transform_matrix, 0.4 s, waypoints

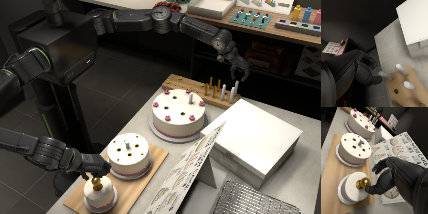R 501 -383 1058, 0 0 -100, 61 79 0, 44, tips 13 11 104, 20 67 105, 5 68 105, -8 34 56, -18 32 50. L 742 348 1040, 0 0 -100, -97 -25 0, 28, tips 12 -19 105, 20 -60 105, 6 -60 106, -8 -34 56, -18 -33 50. Base. Camera 949 -733 1811, -37 64 -67, 88 48 -2
right matrix: -0.794 0.608 -0.003 0.501 0.608 0.794 -0.003 -0.383 0.000 -0.005 -1.000 1.058; gripper: 0.044; thumb: 0.013 0.011 0.104; index: 0.020 0.067 0.105; middle: 0.005 0.068 0.105; ring: -0.008 0.034 0.056; little: -0.018 0.032 0.050
left matrix: 0.246 -0.969 0.002 0.742 -0.969 -0.246 0.001 0.348 -0.001 -0.002 -1.000 1.040; gripper: 0.028; thumb: 0.012 -0.019 0.105; index: 0.020 -0.060 0.105; middle: 0.006 -0.060 0.106; ring: -0.008 -0.034 0.056; little: -0.018 -0.033 0.050
base: 0.000 0.000 0.000

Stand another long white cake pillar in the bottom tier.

right matrix: -0.794 0.608 -0.003 0.501 0.608 0.794 -0.004 -0.383 0.000 -0.005 -1.000 1.058
left matrix: 0.246 -0.969 0.001 0.742 -0.969 -0.246 0.001 0.347 -0.001 -0.001 -1.000 1.012; gripper: 0.017; thumb: 0.013 -0.025 0.105; index: 0.020 -0.055 0.105; middle: 0.006 -0.054 0.106
